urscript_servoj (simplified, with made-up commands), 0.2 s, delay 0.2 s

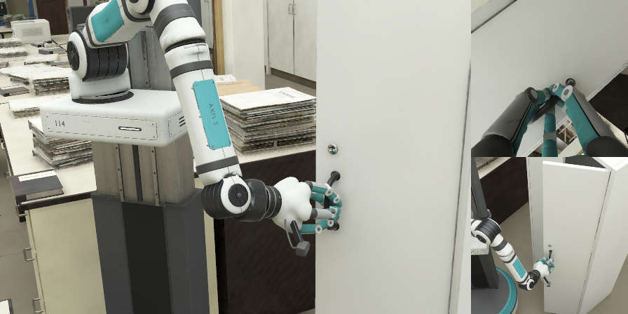R joints -56 57 99 -94 -71 -65, 164 579 1046, -74 59 -33, -62 -78 0, 2, tips 0 -6 147, 12 -5 149, 9 11 146, -3 6 148, -12 -3 148. Torso joints 863. Camera 1231 804 1529, -88 -35 -32, -36 93 -4
servoj([-0.9783, 1.0030, 1.7289, -1.6341, -1.2313, -1.1395])
rq_move(251)
set_thumb([0.000, -0.006, 0.147])
set_index([0.012, -0.005, 0.149])
set_middle([0.009, 0.011, 0.146])
set_ring([-0.003, 0.006, 0.148])
set_little([-0.012, -0.003, 0.148])
set_torso([0.863])

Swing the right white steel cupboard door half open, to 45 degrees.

servoj([-0.9409, 1.0275, 1.6553, -1.7270, -1.2607, -1.0906])
rq_move(255)
set_thumb([0.000, -0.002, 0.145])
set_index([0.005, 0.000, 0.145])
set_middle([0.006, 0.008, 0.144])
set_ring([0.000, 0.000, 0.145])
set_little([-0.005, 0.000, 0.144])
